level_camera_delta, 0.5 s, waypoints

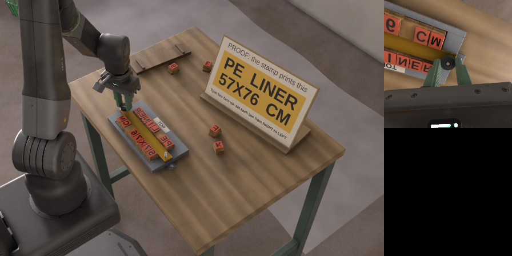R -216 1065 1030, 0 100 0, -87 0 49, 25. Base. Camera 1114, 0 75 66, 100 0 0

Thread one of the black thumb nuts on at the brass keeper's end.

R500500500500601500494 B500500500
